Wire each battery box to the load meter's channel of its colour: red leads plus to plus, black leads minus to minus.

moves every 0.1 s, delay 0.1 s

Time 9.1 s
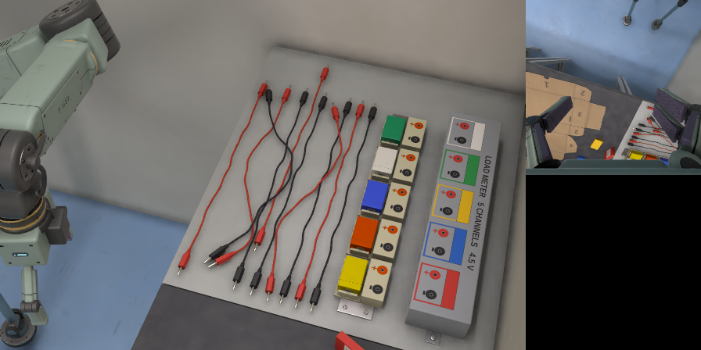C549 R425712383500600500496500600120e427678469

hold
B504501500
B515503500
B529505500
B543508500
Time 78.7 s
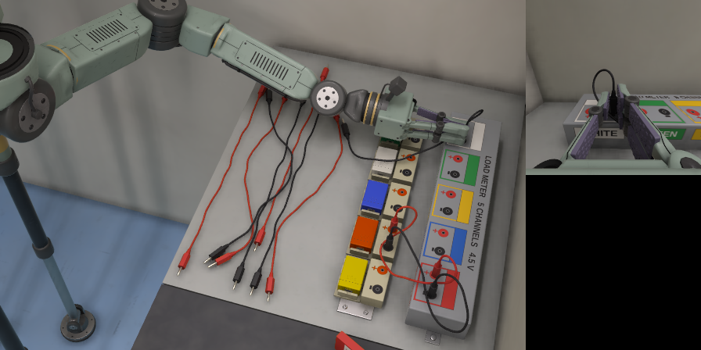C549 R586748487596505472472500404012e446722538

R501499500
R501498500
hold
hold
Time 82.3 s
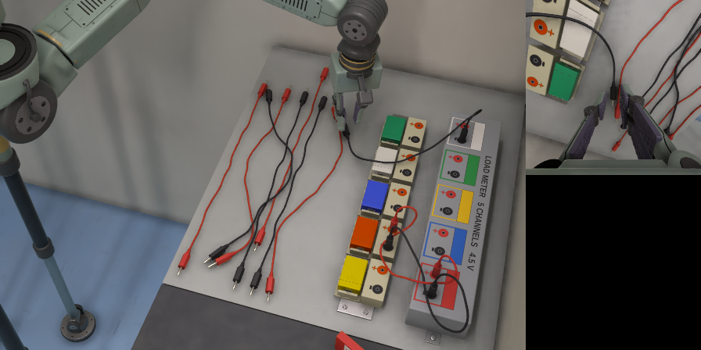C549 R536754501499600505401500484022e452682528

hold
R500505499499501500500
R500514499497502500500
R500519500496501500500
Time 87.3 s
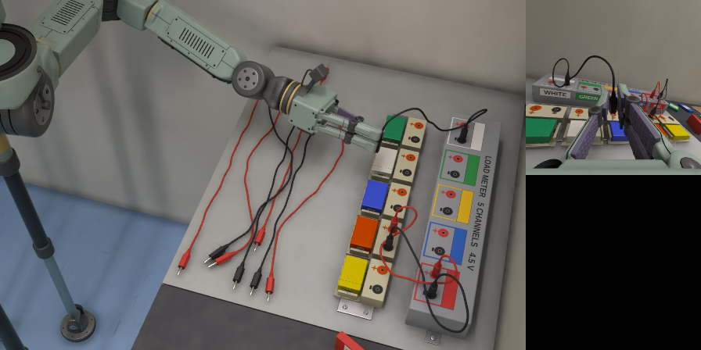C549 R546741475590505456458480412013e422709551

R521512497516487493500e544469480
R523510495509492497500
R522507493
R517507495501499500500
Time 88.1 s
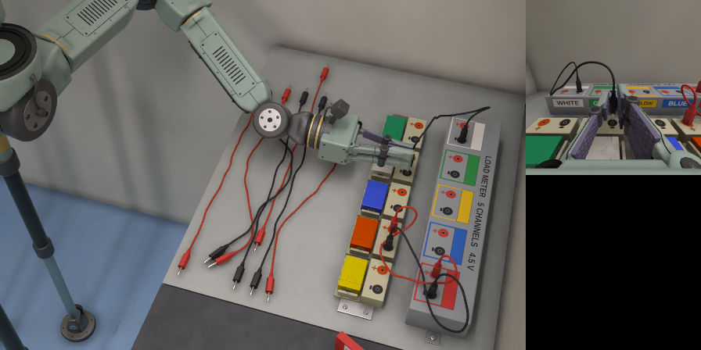C549 R559748473596504472472500404013e439705543

hold
hold
R499502500
R499505499
R500506499
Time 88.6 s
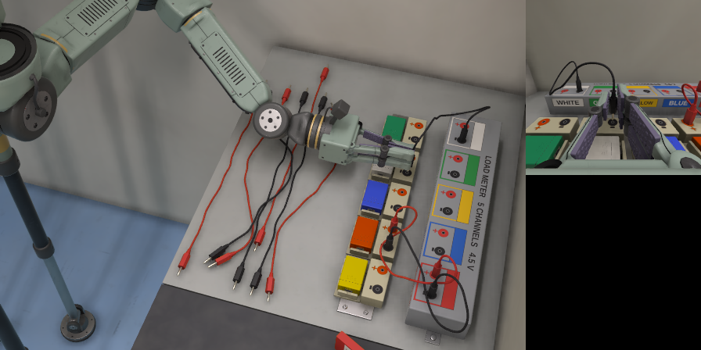C549 R559749472596504472471500404013e439706543

R501506500
R500505501
R500506500
hold
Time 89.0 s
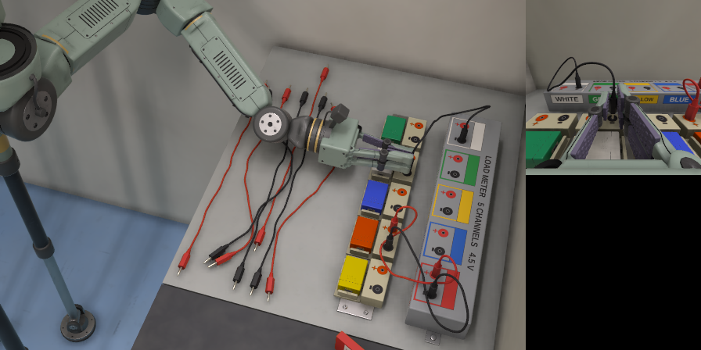C549 R559751472596504472471500404013e440708543

hold
hold
R500507500
R500512500
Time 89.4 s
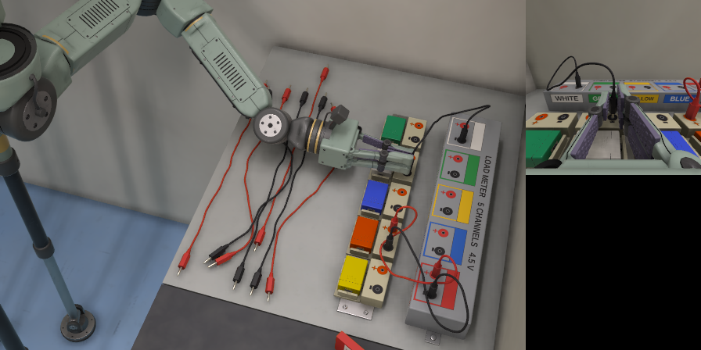C549 R559752472596503472472500404013e440709543

R500514500
R500514499
R500515499
R500512499
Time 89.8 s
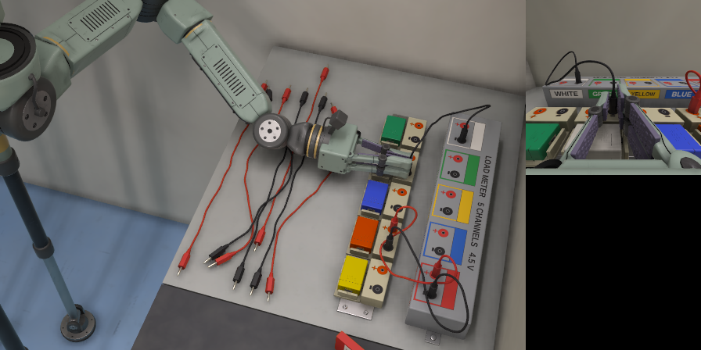C549 R559755473596502472472500404012e440713543

R500512499
hold
hold
hold
R500507499
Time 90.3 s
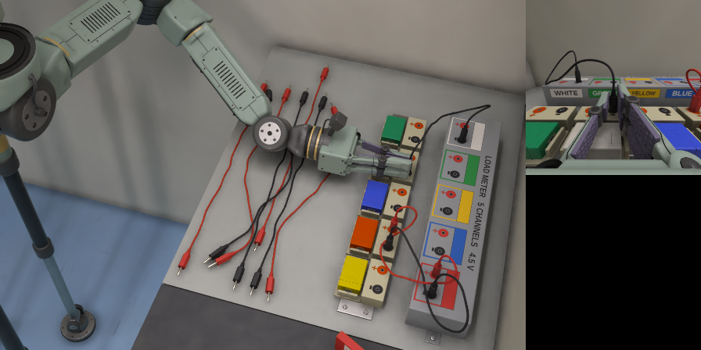C549 R559755473596501472472500404012e440714543

R500504499
R500500499
R500497499
hold
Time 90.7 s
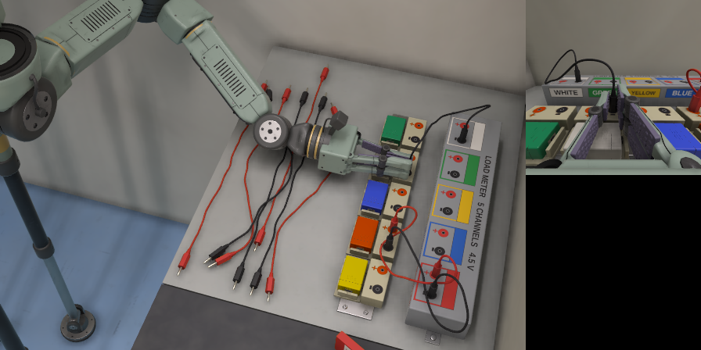C549 R559755473596504472472500404012e440711543

R499497499
hold
hold
R499497499500500500510
R499497499500500500509
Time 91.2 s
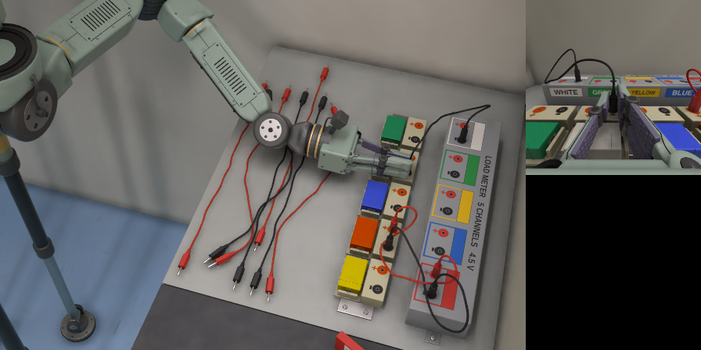C549 R559755473596504472472500404012e440710543

hold
hold
R497500502
R490498504
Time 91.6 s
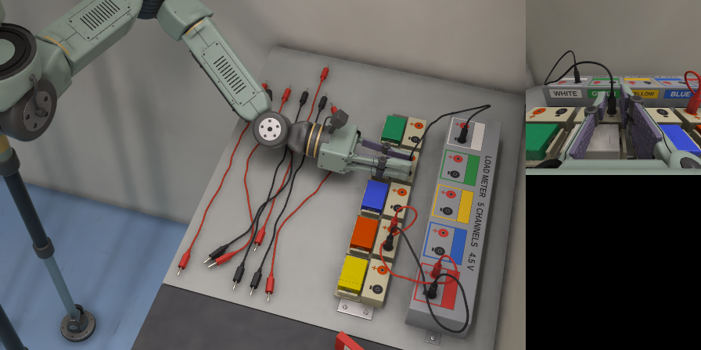C549 R559754472596504472472500404021e439710543

R483494506500501501500
R478488507501503502500
R479479506505507506500e478456508
R482471503509512513500
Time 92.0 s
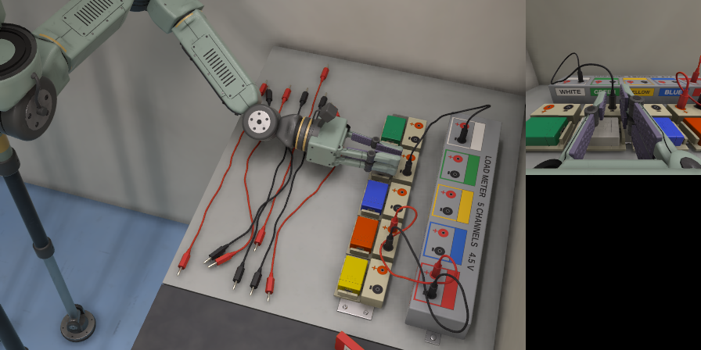C549 R551751475595507469469501405021e432700547

R484470503512514516500
R483476508515515515500
R482485515518516514500
R484493520519516512500
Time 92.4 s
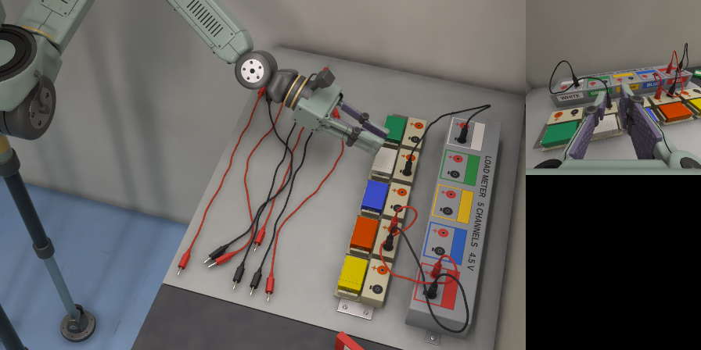C549 R543740477582534455449509414021e421677545

R487498524519516510500
R489500526520516508500
R490502529520516509500
R492503529519516510500
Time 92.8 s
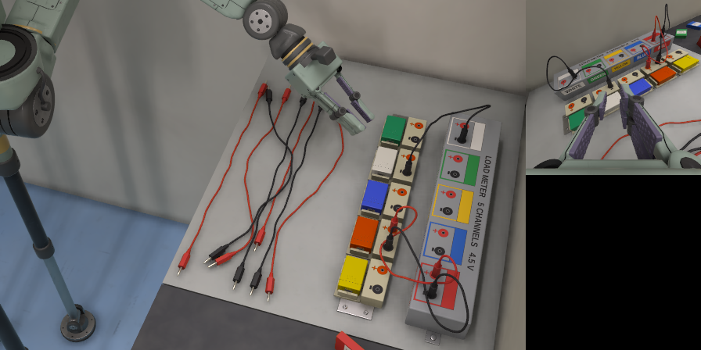C549 R538739487565559451429523433021e416678547

R494506530518516512500
R495508528518514513500e519500494
R496511527519513514500e524501492
R497513524519512514500e529501489
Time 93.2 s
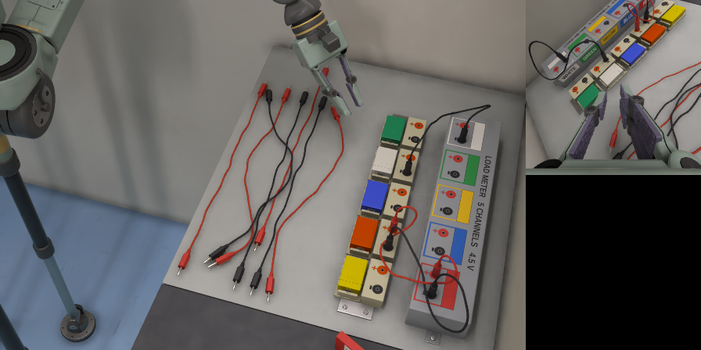C549 R534741500542581458413523457021e423678545

R498515522520511516500e533501486
R499516518520510516500e536502483
R499517515520510516500e537503481
R499519512521509516500e536507480
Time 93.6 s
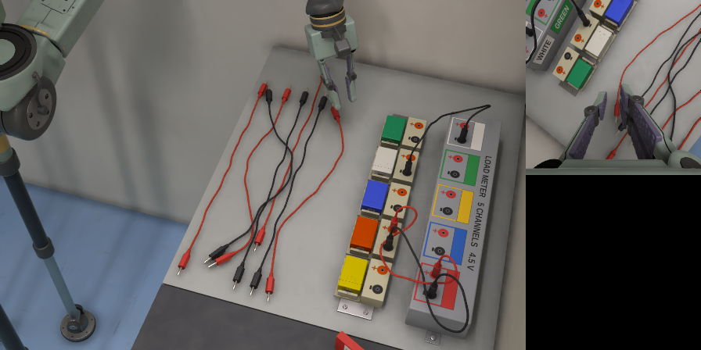C549 R533747509516596478403511477021e437679539

R499517509517507512500
R498514506509504506500
R498509506
hold
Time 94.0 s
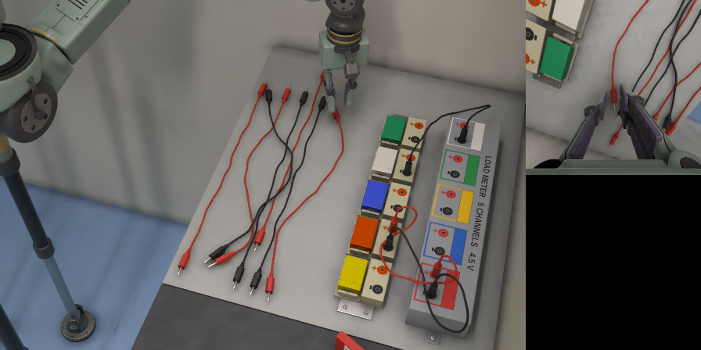C549 R532753513500600496401500487021e444681535

R500502500
hold
hold
R501505499503497501500
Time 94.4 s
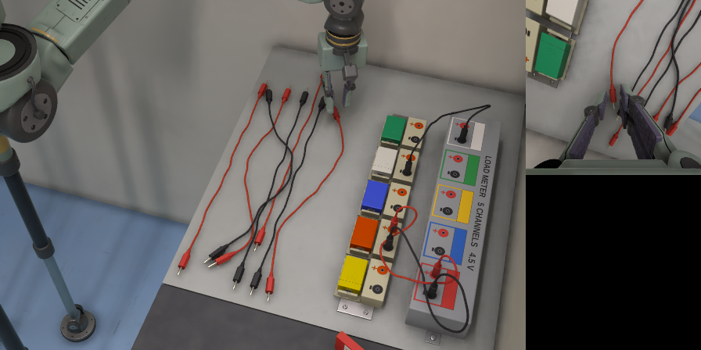C549 R532754513501600496401500487021e444681535

R502510498506494501500
R502513498507494501500
R501513499506495501500
R500513500
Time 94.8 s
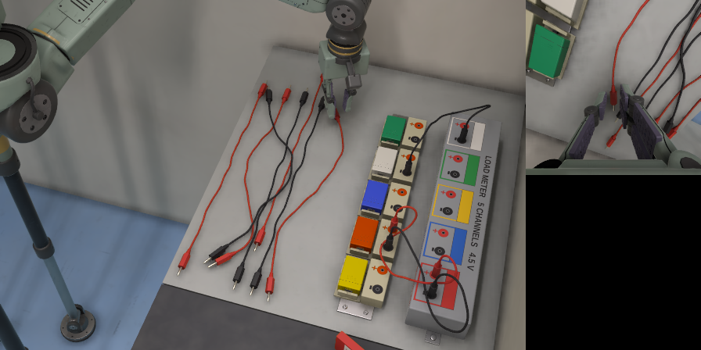C549 R532758512499600504402500479021e447681532

R500514500501499500500
R500512500
R500509499
hold
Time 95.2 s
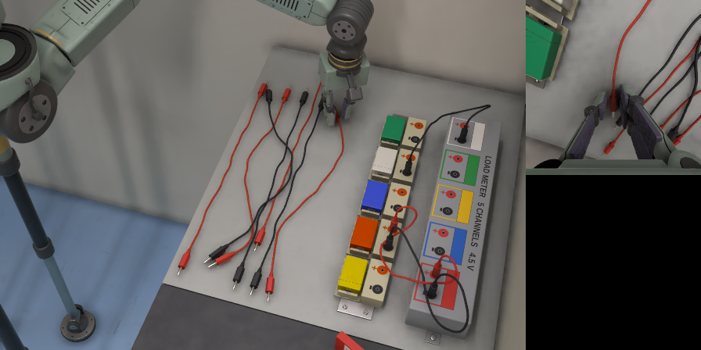C549 R532764513499600506403500478021e448683532

hold
hold
R500502500500500500488
hold
R500502500
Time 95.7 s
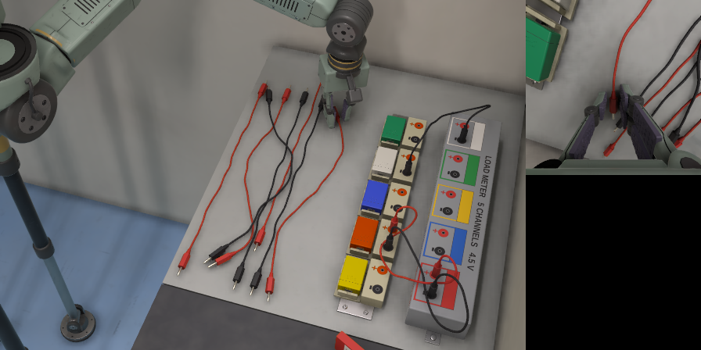C549 R532764512499600505402500478018e448683532

hold
hold
hold
hold
hold
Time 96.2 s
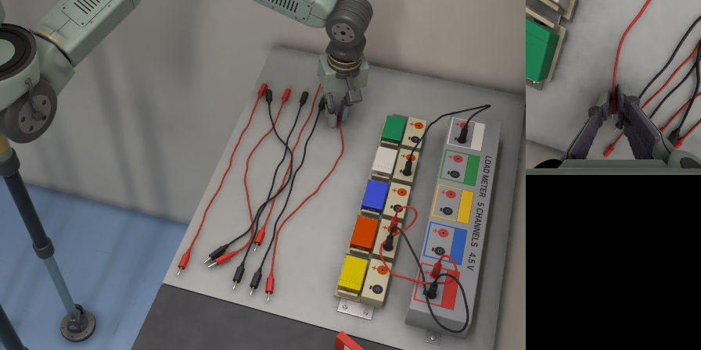C549 R532764512499600505402500478012e448683532

R501494503
R501486507
R501477514
R503473520
R506475527
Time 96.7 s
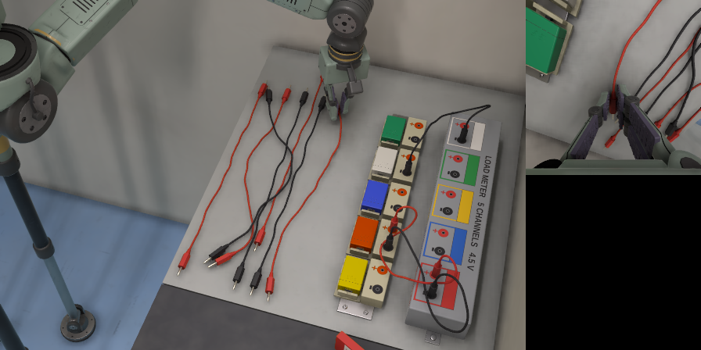C549 R533757517499600506403500478012e446680533

R508481530
R508487529
R507493525
R505497515
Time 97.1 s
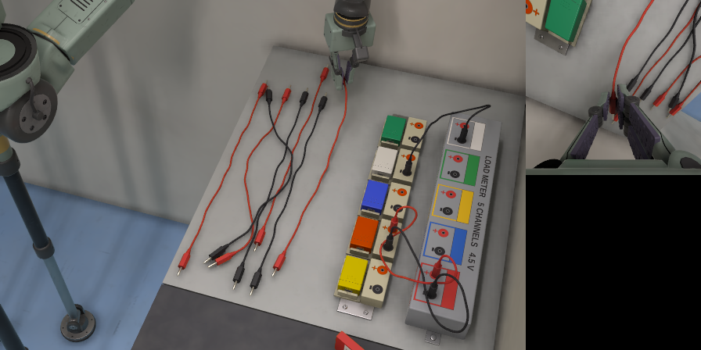C549 R536750528499600505403500478012e447681532

hold
hold
hold
hold
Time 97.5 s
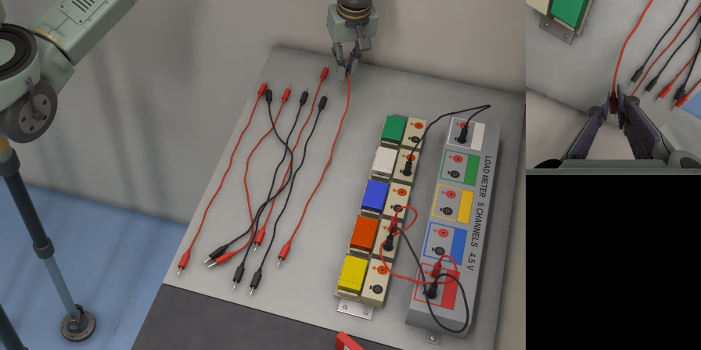C549 R536749531499600506402500478012e447681532

R500498493497500499500
R499496485493499497500
R498494479486498493500
R498493477480498489500
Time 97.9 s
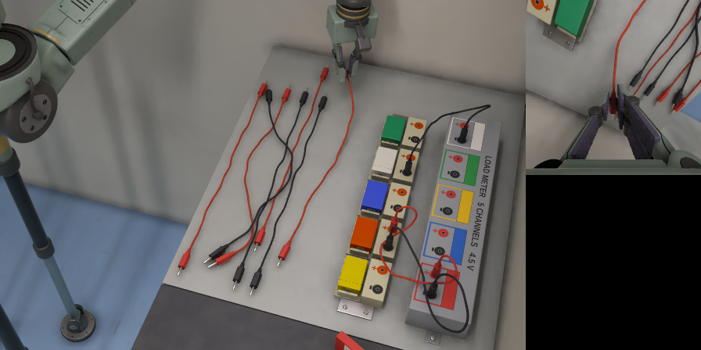C549 R536748527502600499403502477012e444681535

R497492477477497487500
R498491478476497486500
R498491478476497486500
R499491478476496487500e470526520
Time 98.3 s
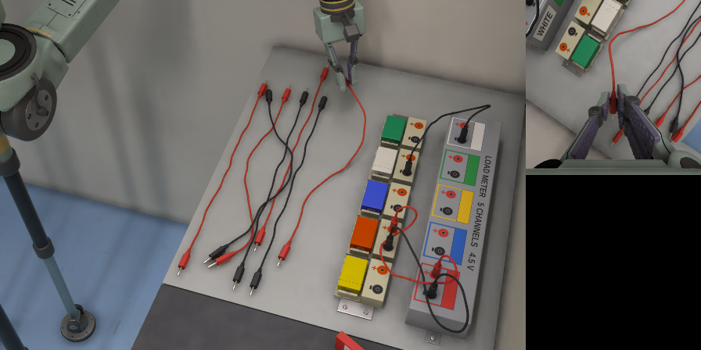C549 R535745517522592468405512471012e430690545

R499491477476495487500e471531518
R499490476476494487500
R499490475475493488500
R499490474476493489500
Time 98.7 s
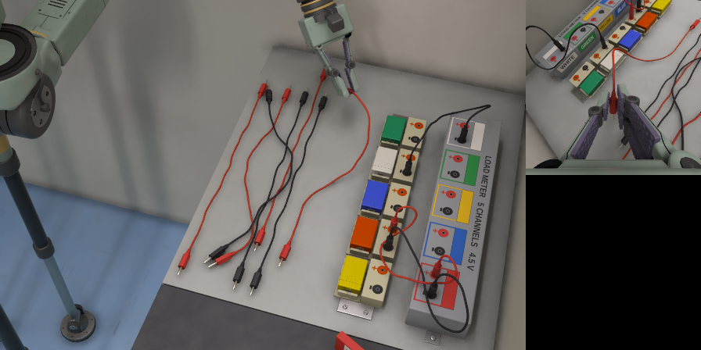C549 R535741507541570442411518458012e418704552

R499490471476492491500
R499490470476491493500
R499490465475490495500
R499490462475490497500
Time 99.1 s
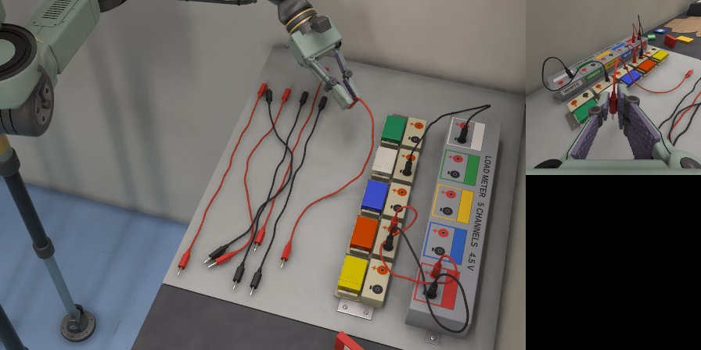C549 R535736495557541429420511441012e410721553

R497491457476489499500
R496491452477489500500e494515498
R495492447480490501500e502499500
R495494446484491501500e513480501
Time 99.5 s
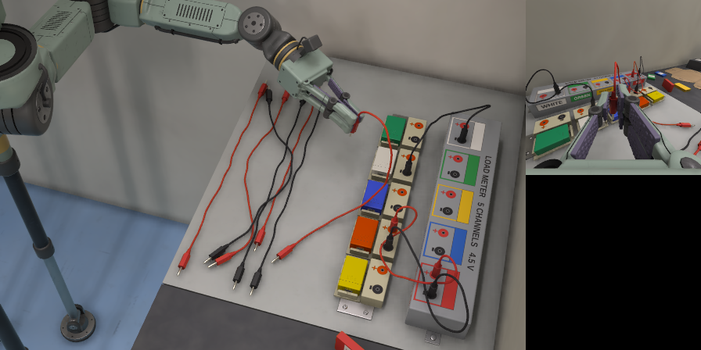C549 R534732475569515429430489429012e408727552

R494495445489491501500e524457501
R496497446493490500500e539440495
R505501449498489498500e556433483
R517503453502488496500
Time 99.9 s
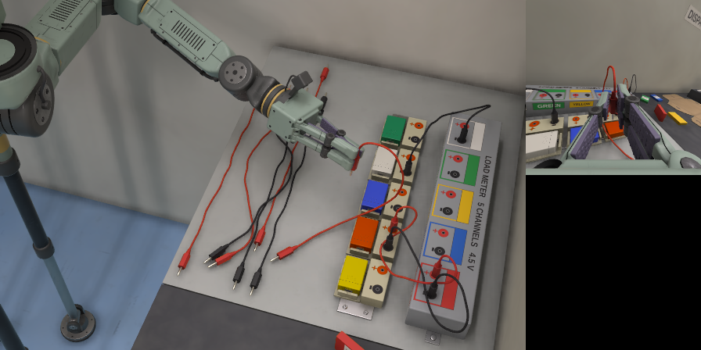C549 R532731452578506438440478423012e425705550

R531509463508484496500
R540514472512480496500
R544514481513480496500
R544512488512483497500
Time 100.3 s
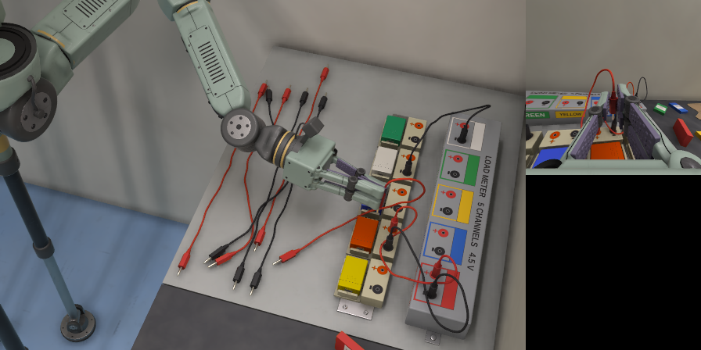C549 R546735436591507459459491409012e454690530

R541510493507489498500
R538508496
R532507500
R526505501
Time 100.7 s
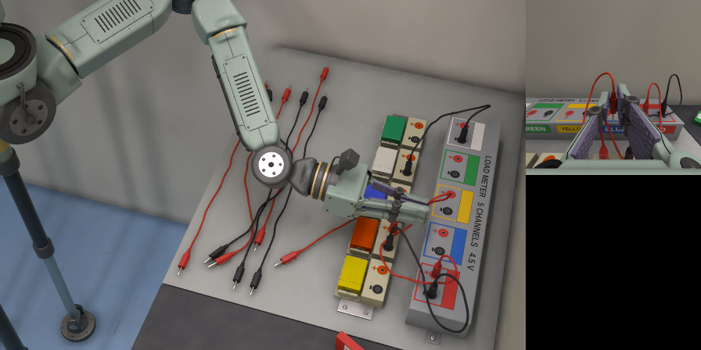C549 R563739434596507472472500404012e464693519

R519505501
R513506500
R506505500
R502502501501500500500
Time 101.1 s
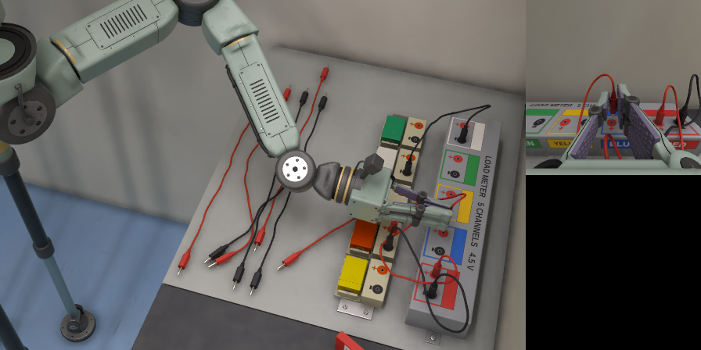C549 R570742434596507471471500404012e466696518

hold
hold
R500502500
R500505500
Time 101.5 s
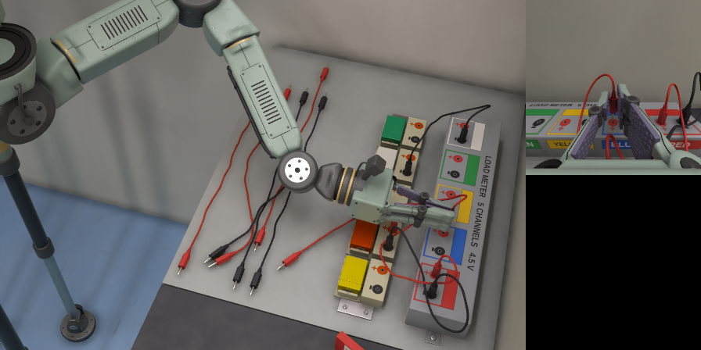C549 R570742434596508471471500404012e466695518

R500506500
R500506500
R500505500
R500505500
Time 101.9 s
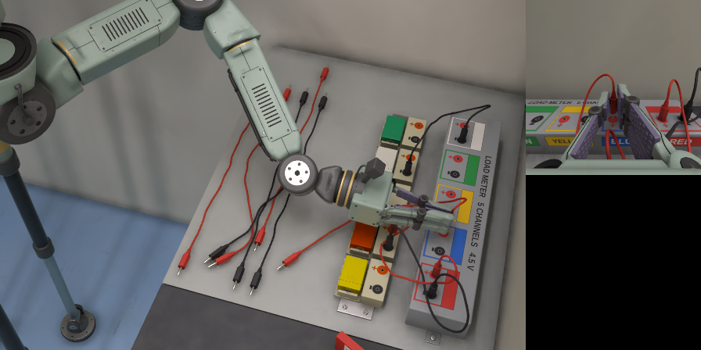C549 R570744434596508471471500404012e466698518

hold
hold
hold
R500507500500500501490
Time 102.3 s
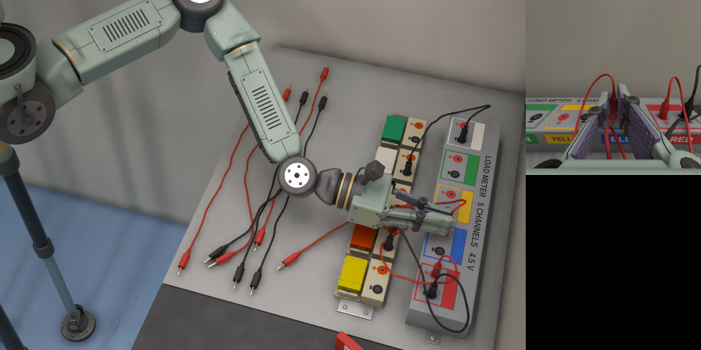C549 R570745434596507471471500404012e466698518

R500513500e502506498
R500515500e503509497
R501516500500500501500e502508499
R501520500e503509497
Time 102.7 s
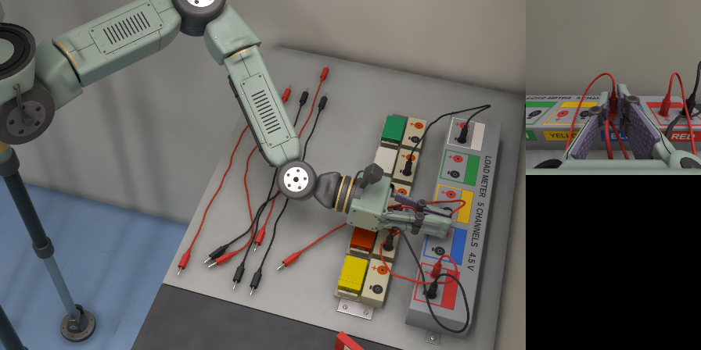C549 R569748434596506472472500404012e467701517

R501522499e503510497
R501522499
hold
hold
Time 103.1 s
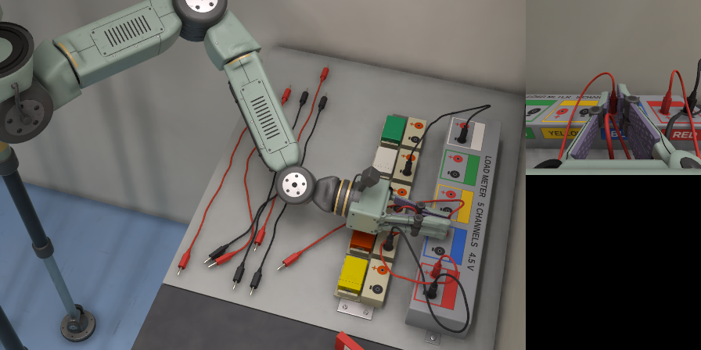C549 R569748434596503472472500404012e467704517

hold
R501513499
R501505499
R501501499
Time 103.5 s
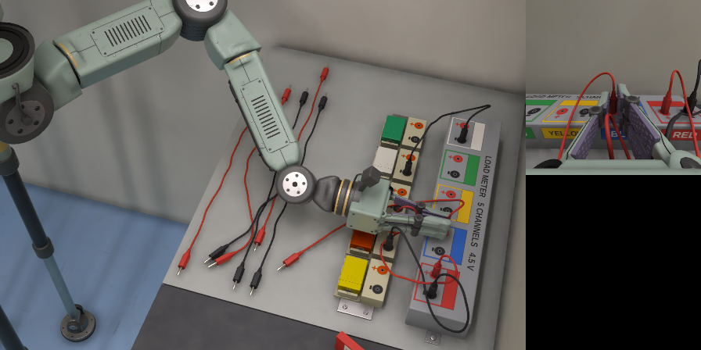C549 R569748434596505472472500404012e467702517

R501498499
hold
hold
R500498499
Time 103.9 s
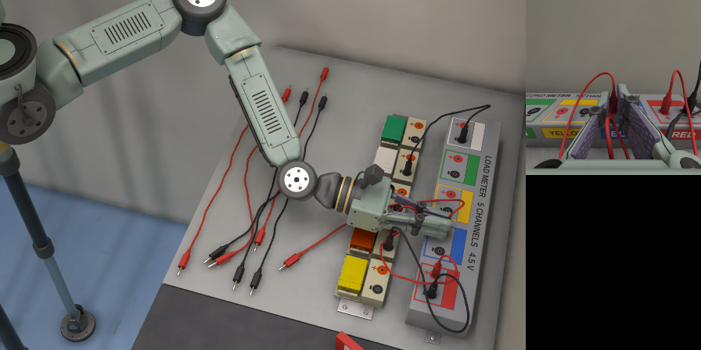C549 R570748434596508472472499404012e467700517

hold
hold
hold
hold
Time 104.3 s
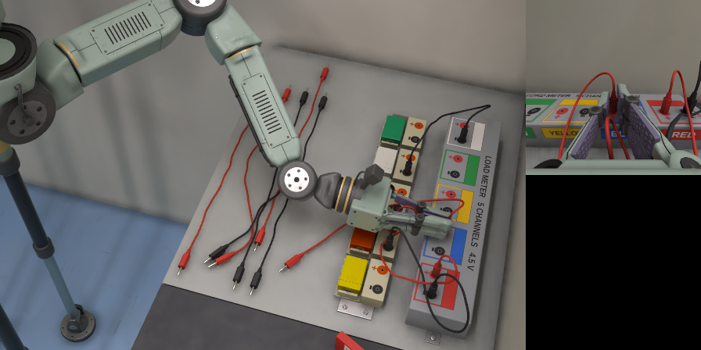C549 R570748434596508472472499404012e467700517

hold
hold
R500498499501500500510
hold
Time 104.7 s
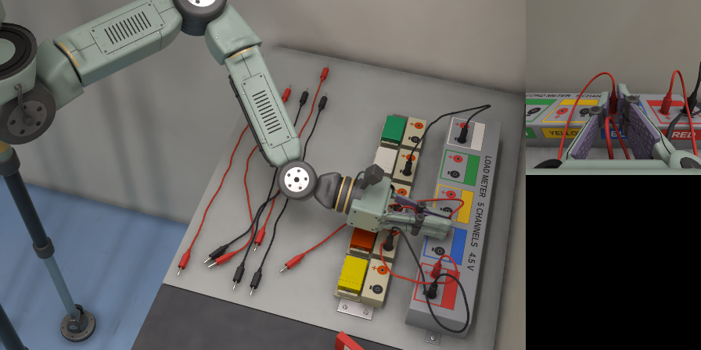C549 R570748434596508472472500404013e467700517

hold
hold
R499501502
R492499503
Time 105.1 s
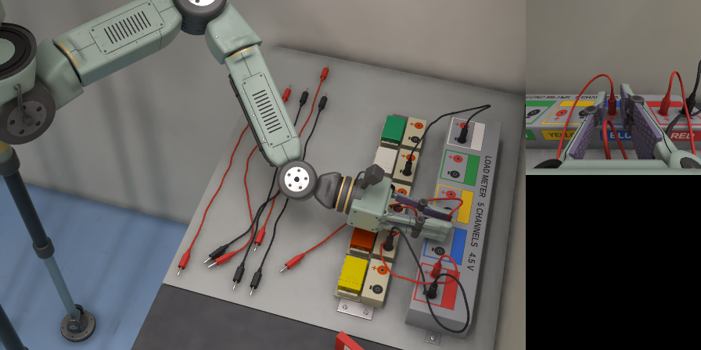C549 R569747434596508472472500404022e467699517

R485496505499500500500
R480490506497498502500
R480482507494494505500
R484474505489489509500
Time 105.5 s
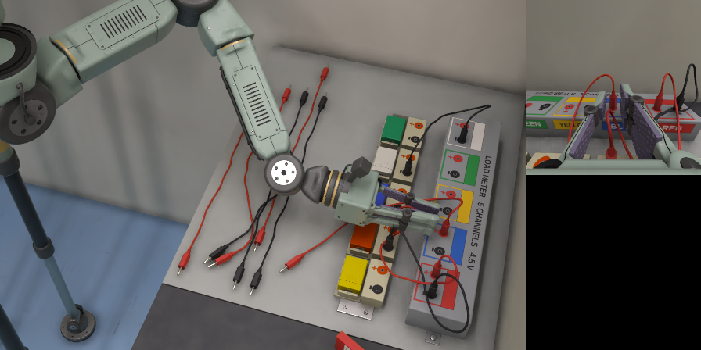C549 R562743436596510475475495403022e463695521

R488470504485485512500e497472494
R485472501485483514500
R479476499486482515500
R470487497487482517500e503496495
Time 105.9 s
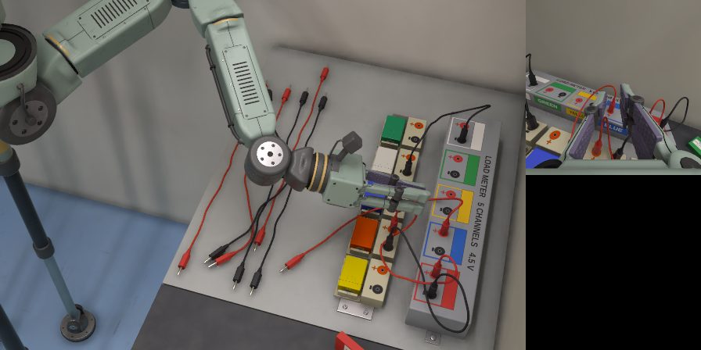C549 R555731437597525494501472404022e462683518

R463500496488485520500e503507499
R458510495490489523500
R455512493492493525500
R458513493494496526500
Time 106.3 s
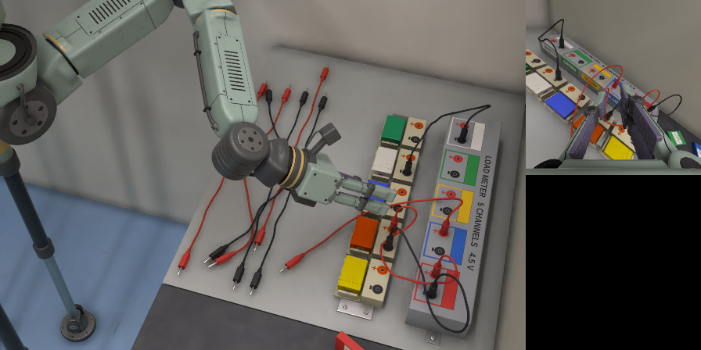C549 R537734435584555504528463412022e462684518

R464515494494497527500
R469516494494497528500
R473517494495496528500
R477517494496496528500e508507493
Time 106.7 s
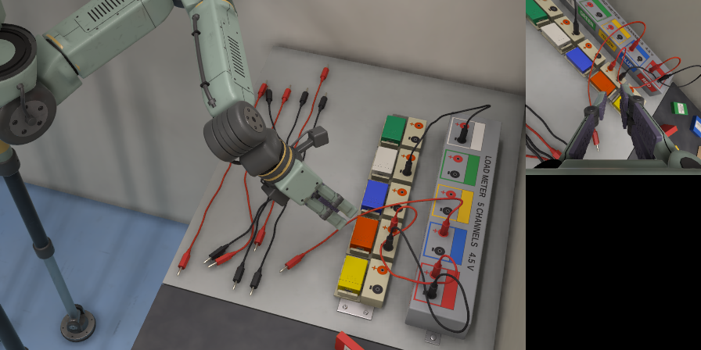C549 R523740432556583501546470416022e463685518

R481517496496495528500e509509492
R484517497496494527500
R486518496496494527500
R488518497497494527500
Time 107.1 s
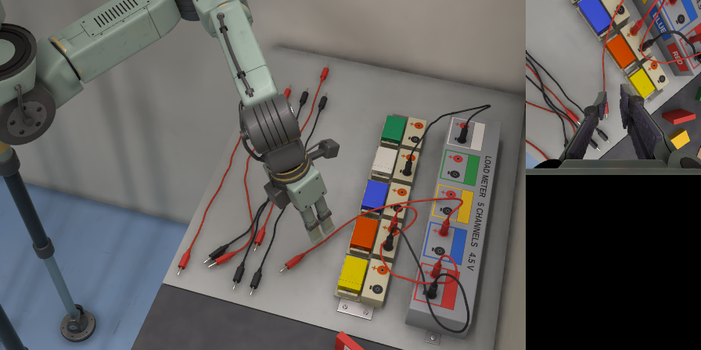C549 R516747430520598498561486422022e467691514

R489517498497495525500
R491514498498497516500e507512492
R493510499
R495505500500499501500
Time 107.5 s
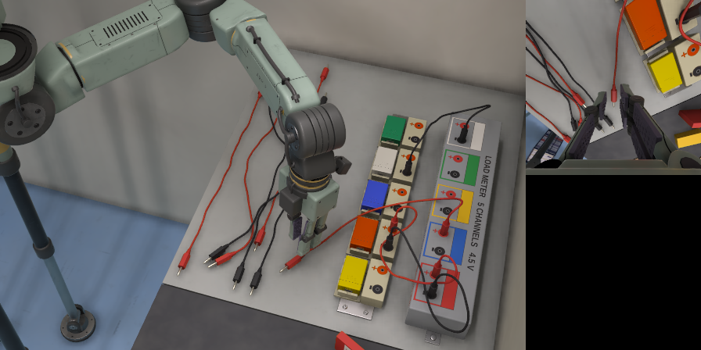C549 R512753430495600496566500425022e470697511

hold
hold
hold
R501505497503500497500
R501511494505500494500
